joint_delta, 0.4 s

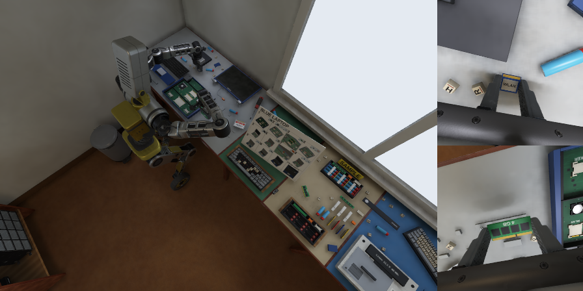R joints 110 49 -113 127 96 -76 -105, 340 -169 79, 0 1 -100, 0 100 1, 67. L joints 83 21 -90 42 88 -83 22, 607 225 12, 0 0 -100, 2 -100 0, 29. Torso joints 294. Base. Camera -90 -823 1268, 26 32 -91, 74 -67 -2

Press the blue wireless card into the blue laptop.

R500500500500500500500490 L539519516552501451532471 B500500500
